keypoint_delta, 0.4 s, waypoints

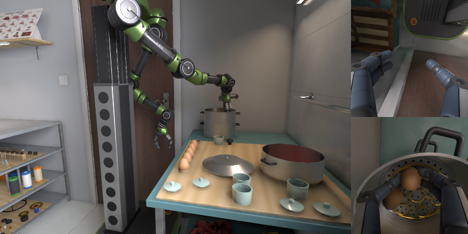R 351 224 1311, 12 99 -3, 3 -3 -100, 33, tips 0 -25 145, 12 24 147, -12 26 147. L -89 452 1330, 14 99 -3, -96 15 23, 64, tips 0 41 145, 12 -40 146, -12 -40 146. Base. Camera 1163, 0 18 98, 100 1 0

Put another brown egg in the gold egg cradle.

R501499500499500504499500495t500498500i500502500m500502500 L500500500497501501505500499t500500500i500500500m500500500
